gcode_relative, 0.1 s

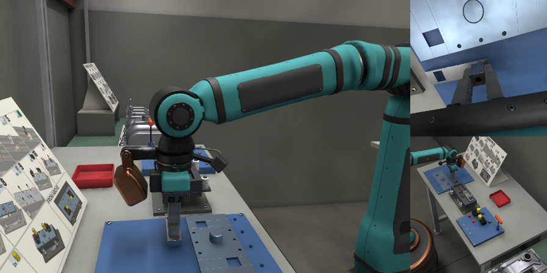R 544 188 926, 0 -1 -100, -23 97 -1, 20. Camera 450 753 1241, 7 -97 -23, -100 -8 3

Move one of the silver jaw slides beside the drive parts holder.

G91 G1 X0.0 Y0.0 Z0.0 A0.0 B0.0 C0.0 S0.0
